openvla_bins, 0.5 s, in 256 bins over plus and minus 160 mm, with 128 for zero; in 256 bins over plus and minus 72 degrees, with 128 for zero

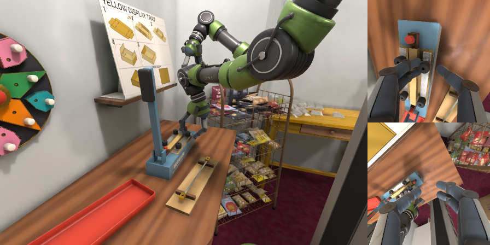R 40 -216 836, -2 94 35, 75 -21 62, 30, tips 0 -24 146, 12 23 147, -12 23 147. L 27 45 758, -27 87 41, 91 38 -19, 30, tips 0 24 145, 12 -23 147, -12 -23 146. Base. Camera 382, 2 -94 -35

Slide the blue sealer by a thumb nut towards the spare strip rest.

128 128 128 128 128 128 61 128 128 128 128 128 128 128 128 128 122 124 129 128 128 128 53 128 128 128 128 128 128 128 128 128 128 128 128
